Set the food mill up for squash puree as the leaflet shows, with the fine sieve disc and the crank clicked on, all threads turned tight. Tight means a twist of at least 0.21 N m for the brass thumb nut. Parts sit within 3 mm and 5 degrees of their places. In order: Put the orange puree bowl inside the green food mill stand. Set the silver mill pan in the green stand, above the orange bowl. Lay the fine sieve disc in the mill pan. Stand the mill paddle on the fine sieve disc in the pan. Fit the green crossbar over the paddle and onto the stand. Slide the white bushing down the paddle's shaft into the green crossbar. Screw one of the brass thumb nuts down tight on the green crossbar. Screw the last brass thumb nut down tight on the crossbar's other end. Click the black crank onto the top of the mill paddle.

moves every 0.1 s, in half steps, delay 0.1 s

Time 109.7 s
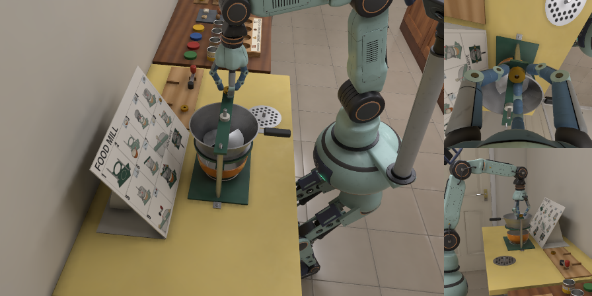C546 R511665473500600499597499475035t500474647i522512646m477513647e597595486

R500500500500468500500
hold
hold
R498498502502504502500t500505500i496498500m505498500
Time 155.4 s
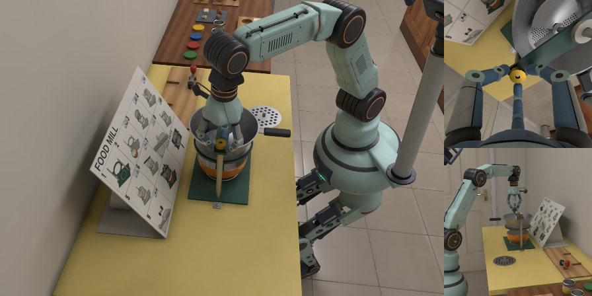C546 R506665416500600500592500539035t500475647i522513646m478513646e577607466

hold
hold
R500500500500504498500t500506499i496498500m504498500
R500500500500510498500
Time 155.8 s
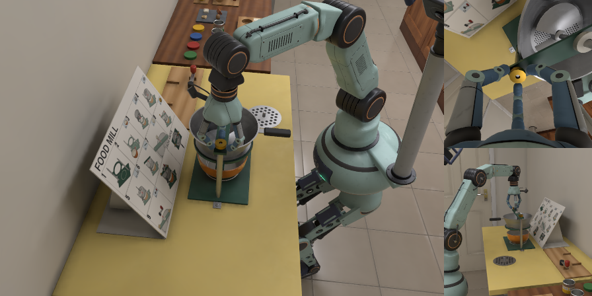C546 R506665416500600500591500541033t500476647i521513646m478512646e577607466

R498500500500518500500t500505500i496498500
R500500500500526500500t500499500i496498500m504498500
R502500502498542500500i496497500
R500500500498562500500t500502499i500499500m499500500
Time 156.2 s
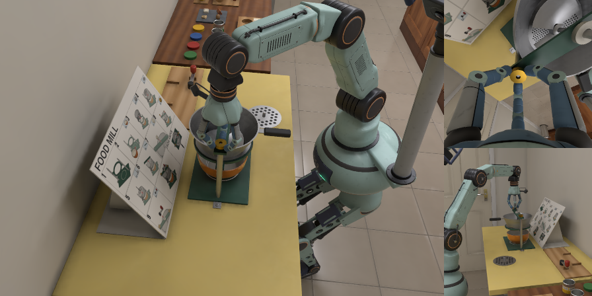C546 R505665416500600500598500522027t500478647i518510647m482511647e577607466

R500500500500588500500t500507498i494497497m505496497
R500500498500606500500t500512496i487494494m512492494
R500500500500616500500t500514494i483492491m516490491
R500500500500616500500
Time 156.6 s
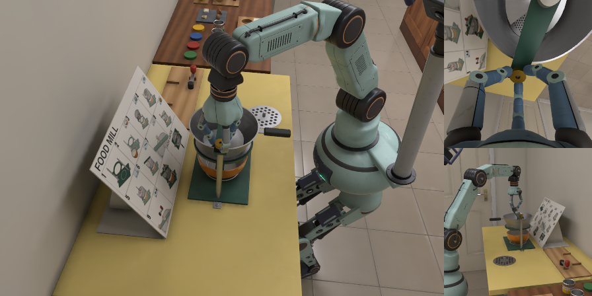C546 R505665416500600500586500449023t500481646i518509646m483511646e577607466

R500500500500616500500
R500500500500618500500m514489492
R500500500500618500500
R500500500500618500500
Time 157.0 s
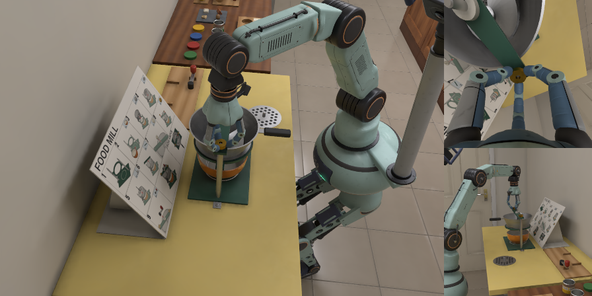C546 R506665416500600500515500401023t500481646i517509646m483512646e577607466

R498500500500620500500
R498500500498620500500
R500500500498618500500
R500500500500616500500
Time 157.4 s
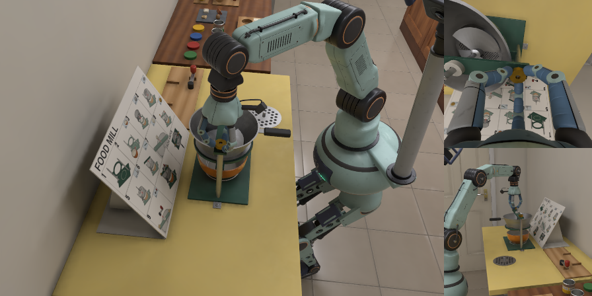C546 R506665416500600500432500426023t500481646i517509646m484511646e577607466

R500500500500618500500
R500500502500616500500
R500500502500618500500
R500500502500620500500
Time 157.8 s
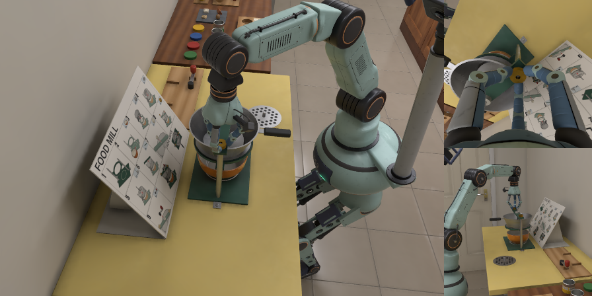C546 R505665416501600500400501505023t500481646i517509646m484511646e576607466

R500500502500620500500
R500500502500616500500
R500500502500616502500
R500500502500618502500
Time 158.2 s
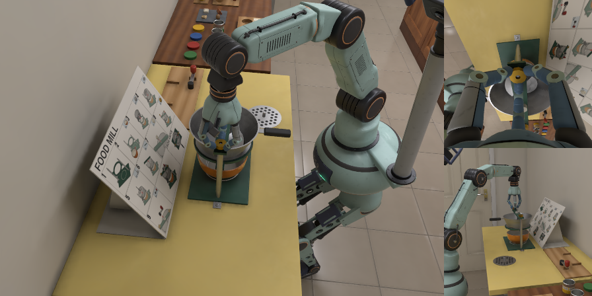C546 R505665416500600500442500582023t500481646i517509646m484511646e577607466

R500500500500618500500
R500500500500620500500
R500500502500616500500
R500500500500612500500
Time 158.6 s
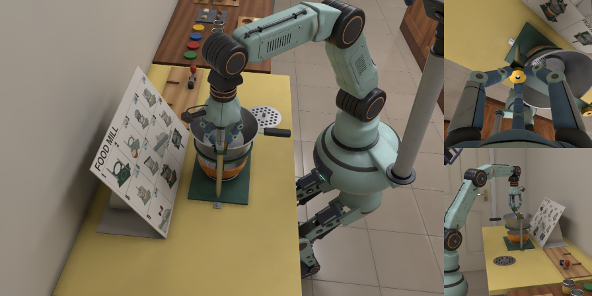C546 R505665416500600500527500596023t500481646i517509646m483511646e577607466

R500500500500588500500
R502500500500560500500
R500500500500530500500t500511495i487492493m511490494
Rt500509496i490494495m508492496
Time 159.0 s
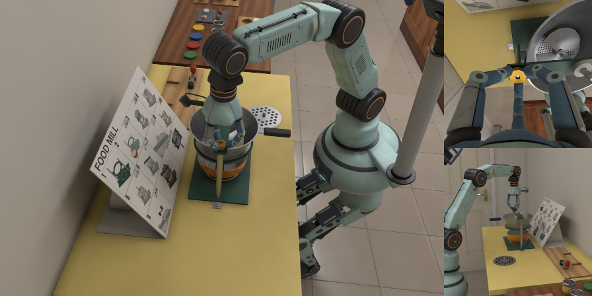C546 R505665416500600500569500573023t500481646i517509646m483511646e577607466

hold
R500500500500500500500
R500500500500498500500t500507497i492496496m507494496
R500500500500488500500t500502499i497498499m502498499
R500500500500472500500t500499500i501500500m499501500
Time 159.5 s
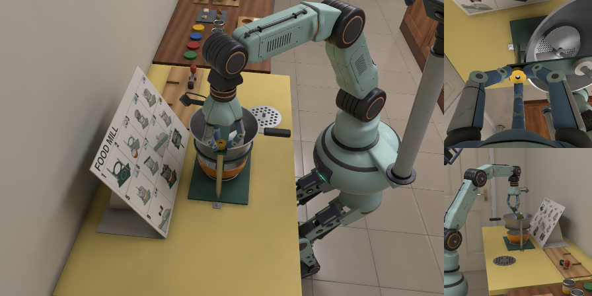C546 R505665416500600500566500575024t500480646i518509646m482511646e576607466

R502500500500450500500t500497500i503501500m498502500
R502500500500428500500t500496500i504502500m497502500
R500500500500410500500m498501500
R500500500500400500500
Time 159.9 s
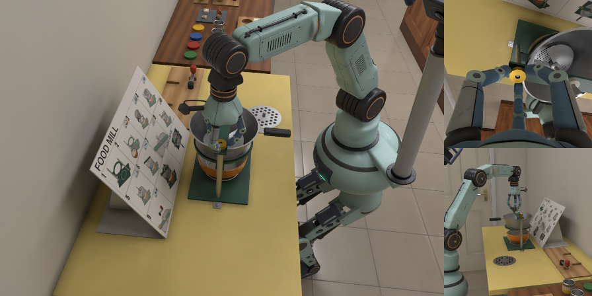C546 R505665416500600500521500598032t500476646i521511647m480513646e577607466

R500500500500394500500t500499500
R500500500500394500500i500501500m499500500
R500500500500392500500t500499500
R500500500500394500500m499500500
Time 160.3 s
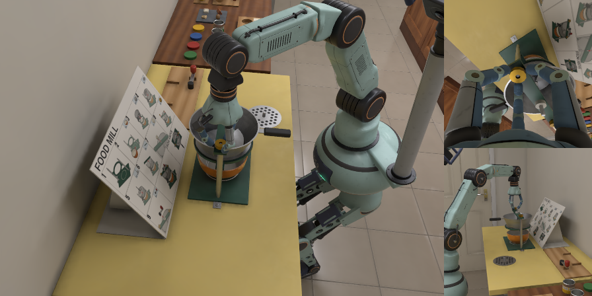C546 R505665416500600500444500583034t500475646i522512647m479513646e577607466

R500500500500392500500
R500500500500392500500
R500500500500392500500
R500500500500394500500
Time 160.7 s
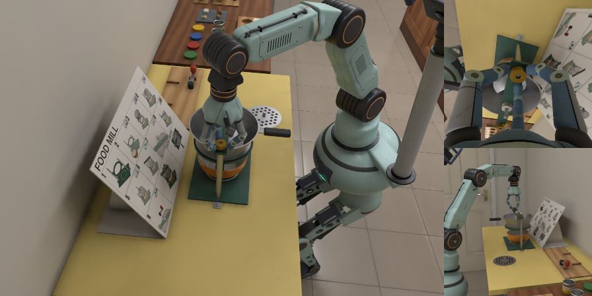C546 R506665416500600500401500515034t500475646i522512647m478513646e577607466

R500500500500394500500
R500500500500392500500
R500500500502394500500
R500500500502394500500
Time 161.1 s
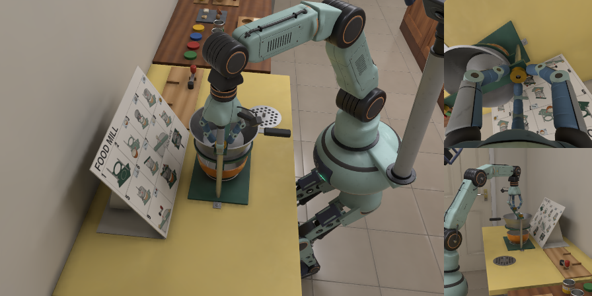C546 R506665416500600500421500439034t500475646i522512647m478513646e577607466

R500500500500394500500
R500500500500392500500
R500500500500392500500
R500500500500394500500
